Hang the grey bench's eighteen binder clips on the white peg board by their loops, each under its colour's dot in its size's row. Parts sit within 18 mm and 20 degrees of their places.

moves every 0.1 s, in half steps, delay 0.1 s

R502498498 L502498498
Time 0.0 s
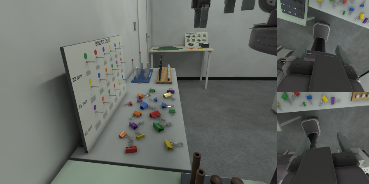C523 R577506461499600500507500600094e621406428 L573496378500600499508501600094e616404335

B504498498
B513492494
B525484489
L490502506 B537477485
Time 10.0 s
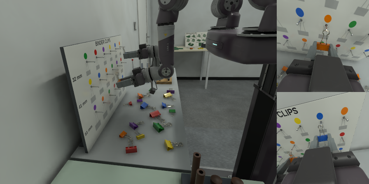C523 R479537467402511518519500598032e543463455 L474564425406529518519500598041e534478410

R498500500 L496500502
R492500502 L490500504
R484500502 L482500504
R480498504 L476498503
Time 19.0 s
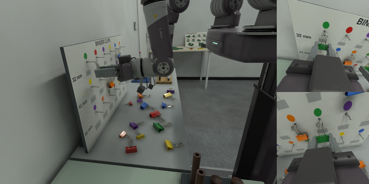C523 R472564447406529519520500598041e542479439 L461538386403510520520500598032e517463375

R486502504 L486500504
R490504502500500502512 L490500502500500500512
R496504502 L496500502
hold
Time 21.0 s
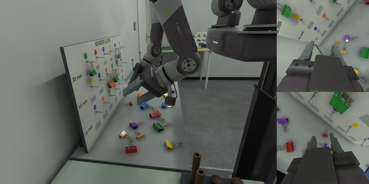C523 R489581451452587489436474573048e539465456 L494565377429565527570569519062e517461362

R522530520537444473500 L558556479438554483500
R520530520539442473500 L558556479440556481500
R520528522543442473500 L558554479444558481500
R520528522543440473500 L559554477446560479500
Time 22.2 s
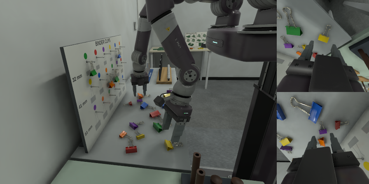C523 R497595461496598521402500482048e525473449 L525595364480598495526500403062e515473372

hold
hold
hold
R500514504 L500514500
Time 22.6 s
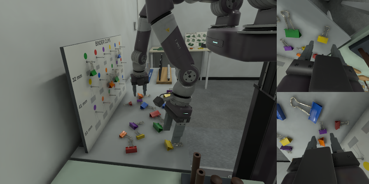C523 R497595460496598520402500482048e525473449 L525596364480598495526500403062e515473372

R500532508500498500500 L500532502
R500546510 L496544502
R498548510 L494546500
R498536508 L494536498
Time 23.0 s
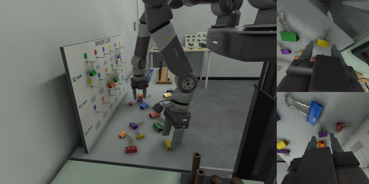C523 R497604462497598520402501482048e525482450 L524604365480598495526500403062e514482372

R500520504500500502460 L498520500500500500460
R502508502500500502460 L500508500500500502460
R504502500500500502460 L502500500500500502460
L502498500500500500460
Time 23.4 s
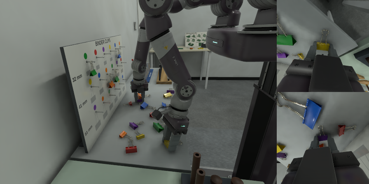C523 R496607463496598520402500482032e525485451 L524607364480598495526500403041e514485372

R502498500 L500496500
R502482500 L500480500
R502462500 L500462500
R502438494496508504500 L498444504504492504500
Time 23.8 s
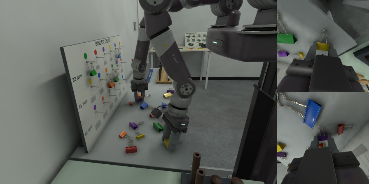C523 R496602463495598520402499482032e525482451 L523602364480598495526501404041e514481372

R498422484490518508500 L490434506510480508500
R493422470478532518500 L476442511520464512500
R487428458467546527500 L462458517528448519500
R483432450459554533500 L454468519534440521500
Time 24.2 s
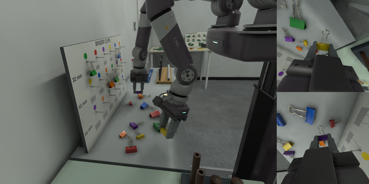C523 R494588457486599508401485505032e527465452 L518592367472596501549516414041e515470369

R481432446457558535500 L450470521540436521500
R481430446457560537500 L450470521544436521500
R481430448459560539500 L452470521546438519500
R477428449459560541500 L452468521548438519500
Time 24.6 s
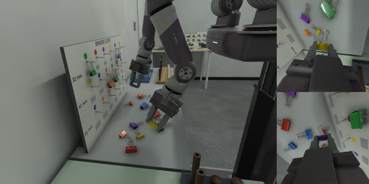C523 R489573446459591491420469551032e533454451 L507586371455588512576545454041e516468366

R475426451461560543500 L452468521552440519500
R475424453463560545500 L450468521554442517500
R477426457465558545500 L452468519556444515500
R477424459465556547500 L452468519558446515500
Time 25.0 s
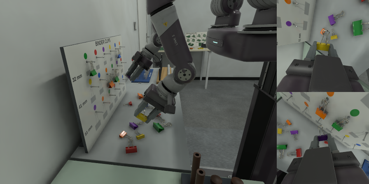C523 R484558436429570493461469587032e538449441 L496579376438575520578562510041e516469366

R477424461465554549500 L452466519560446515500e490518510
R473424463463552551500 L452466519562448515500
R469428467465548549500 L454466519564452515500
R467442475471540541500 L452464517566454515500
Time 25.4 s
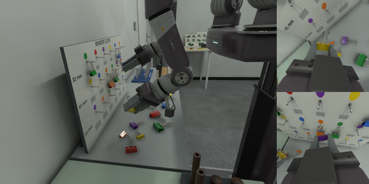C523 R477541427409539512509491599032e542450427 L484572380420555523554549569041e515472369

R468462485479528532500 L454466517566456515500
R476480495488516520500 L448466519568458515500
R484494502 L446468519564464515500
L448476517554472515500
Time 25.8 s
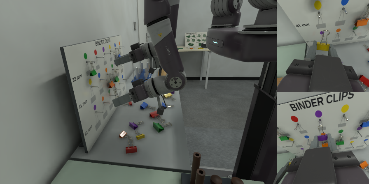C523 R472537426406529519519500598032e542453422 L474566383410538521529517594041e516476374

L454484513540480511500
L470492507520490504500
L484498506506496502500
L492498504
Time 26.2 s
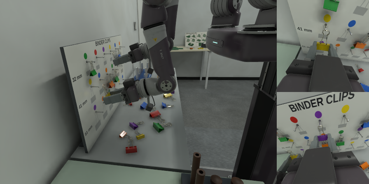C523 R472537426406529518519500598032e542453422 L466564385406529518519500598041e515479376

L498498502500500500500
L502498500
hold
hold
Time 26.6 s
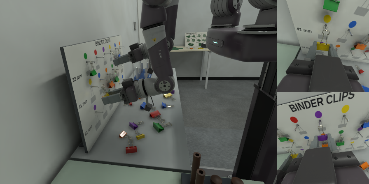C523 R472537426406529518519500598032e542453422 L466564385406529518519500598041e515479376

hold
R498498500 L498500500
R494500500 L490500502
R488500502 L482500504
R484498504 L478498504
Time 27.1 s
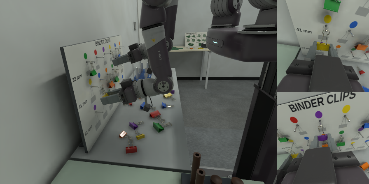C523 R470538426406529518519500598032e542454423 L463565385406529518519500598041e515479376

R482498506 L480498506
R484498506 L482498506
R486500504 L486502504
R490500504500502500512 L490504502500500500512
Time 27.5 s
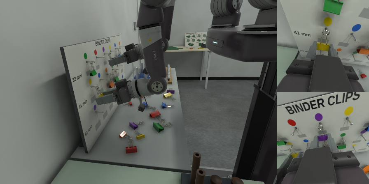C523 R466538427406529519519500598034e540455424 L459565386406529518519500598041e514479376

R496500502 L496502502
hold
hold
R506498500 L506498500
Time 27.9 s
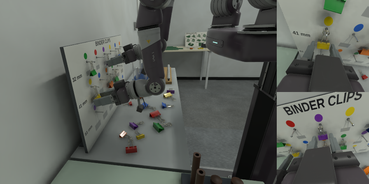C523 R465538427406529519520500598044e540455424 L458566386406529518519500598053e514480376

R518498496500496500500 L518496498
R534496495498496500500 L534496495500502498500
R552498495490502500500 L554502491496506488500
R560508497478510500523 L566512489491512476488
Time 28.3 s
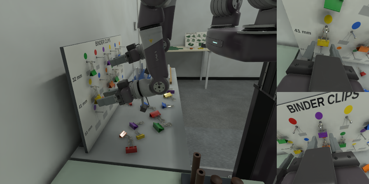C523 R472538426406530517519503598044e542453423 L465566385408533520521500598053e515478375

R552522503460526501500 L562530491487522454500
R538536513444540501500 L556546493483530438500
R530546519434546501500 L554552491483538438500
R528552521428548502500 L554554491485542444500
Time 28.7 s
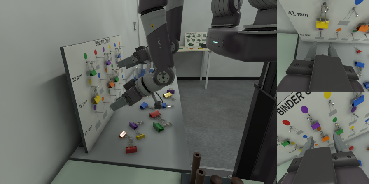C523 R480545428412538527542538583067e545455419 L477574383432566531540499592041e514467366

R530552521426550504500 L554552491483546452500
R530550521428552506500 L554550489481548460500
R532550519430552506500 L554548485475548467500
R530550519432552507500 L552548483469550471500
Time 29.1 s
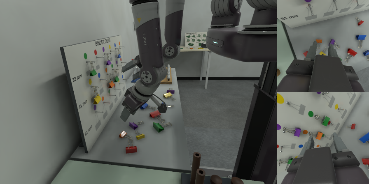C523 R486557432422551535561572532067e545459418 L488586381467587537568495573041e511466360

R530550519434554509500 L548544483463550475500
R530550519434556509500 L542538483460548481500
R532552517434556507500 L532528489468536487500
R532550517436558507500 L522518492478524494500
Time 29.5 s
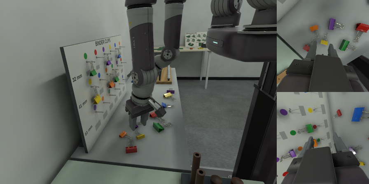C523 R492568435433565536557576469067e544463420 L497594377490597520588499548041e510468365

R530548515438560507500 L512508496488512498500
R530548515440562507500
R530550515442564507500
R530550515444566507500
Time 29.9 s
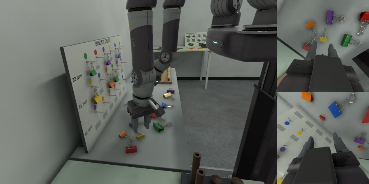C523 R498579438445577532526553419067e544467425 L498595377492598516590500543041e511469367

R532550513444566505500
R532550513446568505500
R530546513450568503500
R526542513456564501500
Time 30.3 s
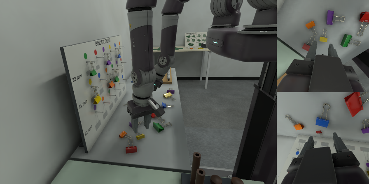C523 R505591441458587524473513404067e544472431 L498595377492598516590500543041e511469367

R520532508466548499500
R514520504478530500500e516516520
R508506502490514500500e514508512
hold
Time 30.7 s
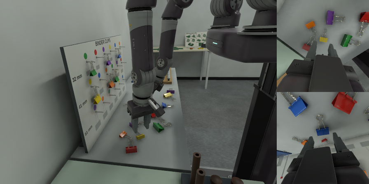C523 R507595442462591519455500411067e547476436 L498596377492598516590500543041e511469367

hold
hold
hold
R494514504 L502514504
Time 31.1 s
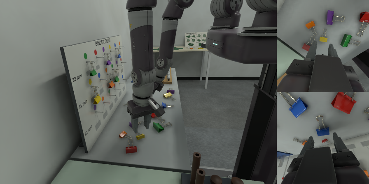C523 R507595442462591519455500411067e547475436 L498595377492598516590500543041e511469367

R488530506 L500532508
R484542508 L498544510
R482544510 L498546510
R488534508 L500536508
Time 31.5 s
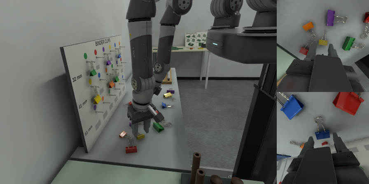C523 R503603444463591519455500411067e544484437 L498604379493598516590500543041e510478369

R492518504500498502460 L500520504500500500460
R498506502500498502460e514516506 L502506502
R502500502500500500460e516510506
R502500502500500500490
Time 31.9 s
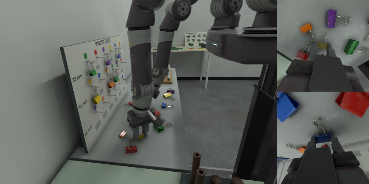C523 R502606444462591519456500410050e546487438 L497607379493598516590500543032e510481369

R500496500500500500490
R502482500500500500490
R502462502
R502446506506490500500
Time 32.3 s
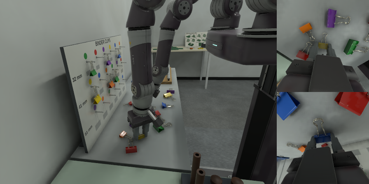C523 R502602444462591519456500410050e546484438 L497607379493598516590500543032e510481369

R500442512514478500500
R496460522526460499500
R491480532536444497500
R491492536542432495500
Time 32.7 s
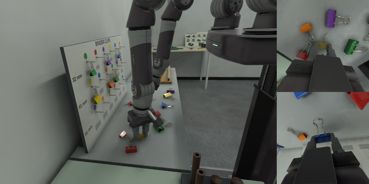C523 R501594449457587523482517403050e546477439 L498607379493598516590500543032e509481369

R493496538546428493500 L502498500
R493498538546430493500 L502482500
R493498538548430493500 L502462504502500502500
R491498536548432493500 L500436516506496504500
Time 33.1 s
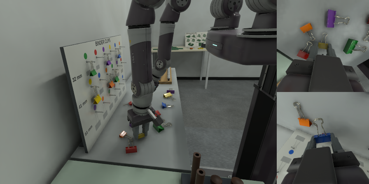C523 R499594458447580528538552423050e545479443 L497602380492598517590500543032e510477369

R493498536550432493500 L497416536514488510500
R493498538550432491500 L493408568526476521500
R493498538550434491500 L488408594535468531500
R493498536552436493500 L482408610541464539500
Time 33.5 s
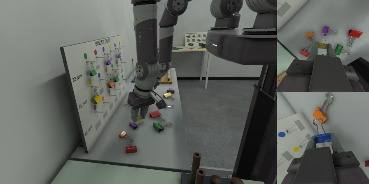C523 R497594465440574529567567467050e544482448 L495585392475592529582505557032e517462374

R491498534554438493500 L478406614541462547500
R491498534554438493500 L476404613539462555500
R491496536556438491500 L476400611537462559500
R493498536558440493500 L478396610539462563500
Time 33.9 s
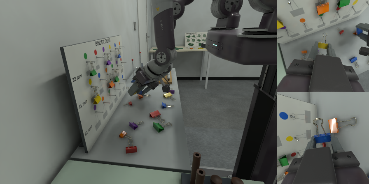C523 R495594472431567527572564528050e543486456 L490565416435566538559512580032e530458392

R493498534558440493500 L480396608539462565500
R493498532560440493500 L478396608541462567500
R491498534560444495500 L476402599539464563500
R485498534560444497500 L474422579533470549500
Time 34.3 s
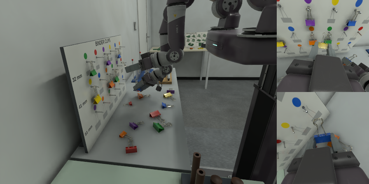C523 R493593480423559523551536578050e545490465 L484544438406519528530508595032e546465412

R481500532560446497500 L475446555525478535500
R475500525548458497500 L477472530516488520500
R474500519534472499500 L484490510
R478500512520484500500
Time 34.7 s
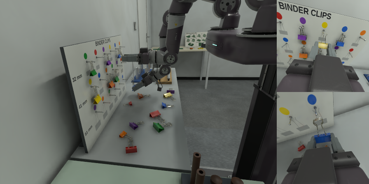C523 R488594487417553517523503597050e546495472 L479537446402500519519501598032e548472417

R486500502 L500498498
R492498500
hold
hold
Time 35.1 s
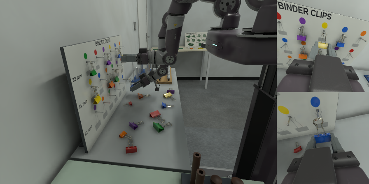C523 R485594487417553517520500598050e546496472 L479537446402500519519500598031e548472417

R502498498
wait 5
R500496496 L500498496
hold
hold
R502498496
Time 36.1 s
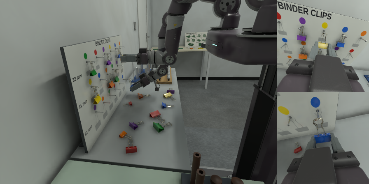C523 R485594487417553517520500598050e546496472 L479538446402500519519500598031e547472417

hold
R500498498
R496498500 L496496496
R492498502 L490496494
R486498502 L486498496
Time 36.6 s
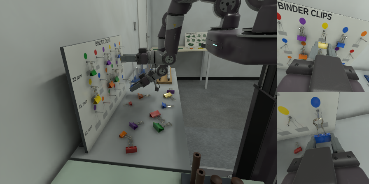C523 R484595487417553517520500598050e545496472 L477537446402500519519500598031e547472417

R482498502 L484498500
R480498502 L482498500
R482498502 L482498500
R484502502 L484500500
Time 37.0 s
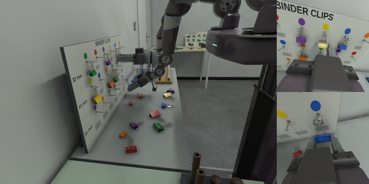C523 R480595488417553517520500598050e544497472 L473537446402500519519500598031e544472416

R490506502500500500513 L490500500500498500513
R496504500 L496500500
hold
hold
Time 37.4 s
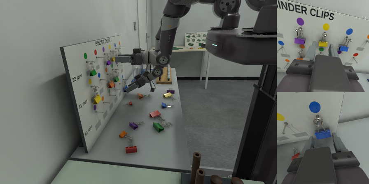C523 R478596488417553517520500598063e544498472 L472538447402500519519501598044e544473416

R504498496 L504498496502502500500
R516496494 L516496494502504500500
R536492493 L534496491498504500500
R562482487500502496500 L552500485488506498500
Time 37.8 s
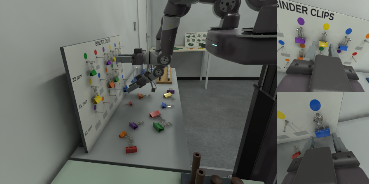C523 R482595488417553517520500598063e545497472 L475538446402500521521501598044e545472416

R588470482498506494500 L563508477474508495523
R604452482496510492500 L557526467452510493500
R612438482496512488500 L547544459432512491500
R612434482496514486500 L539554453422516486500
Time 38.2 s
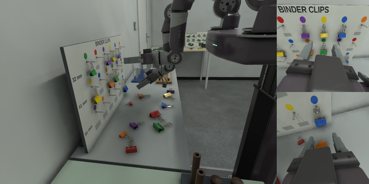C523 R506584484423560521527501596063e550483471 L488545439405516526530537588068e549467415

R606436484498516488500 L535560451420520484500
R580450488500512492500 L535560451420524482500
R550468491500508496500 L537560451420528480500
R524484497 L539560449422530480500
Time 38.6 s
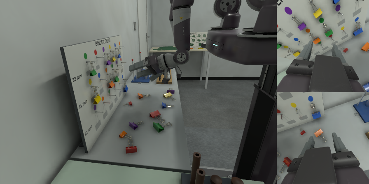C523 R520576482428564526534500594063e554470469 L494556430412541526548570552068e547464413

R508494498 L539560449426530480500
L539560449426534480500
L539556449428536480500
L541556447430540478500
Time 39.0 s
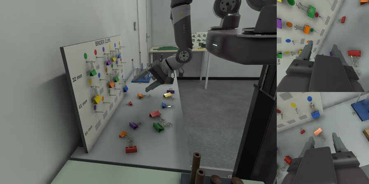C523 R521575482428564527535500594063e555470469 L503569419426565517565576496068e544463412

R502498498 L541556447434540477500
L541558445436542477500
L541554447440544477500
L541552445443546475500
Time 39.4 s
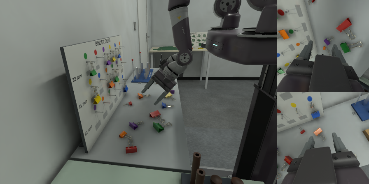C523 R521575482428564527535500594063e555470469 L511582408441581503566550444068e540466412

L541552447445548473500
L539550449449548473500
L535546453457544475500
L527532465468532481500
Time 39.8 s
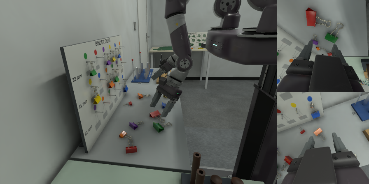C523 R521575482428564527535500594063e555470469 L520593396458590487544508410067e536472413

L519520476480520488500
L508508488490510494500
L504502496
hold
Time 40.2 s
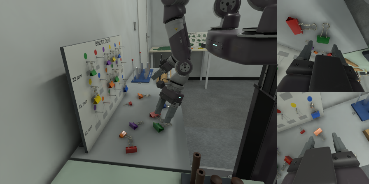C523 R521575482428564527535500594063e555470469 L521595394461591484538500407067e536475413

hold
hold
L494514496
L488532494
L484544492500498500500
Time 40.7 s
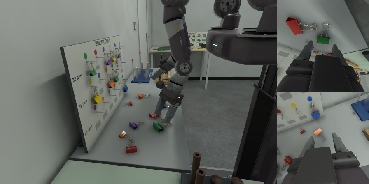C523 R521575482428564527535500594063e555470469 L520598394461591484538500408067e534478413

L484546492
L488534492
L492520494502500500460
L496508496502500500460
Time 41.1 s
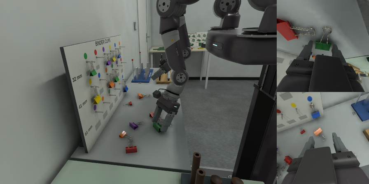C523 R521575482428564527535500594063e555470469 L517606392461591483539500408067e531486410

L500502498500500500460
L500500498500500500490
L502498498500500500490
L502482498500500500490
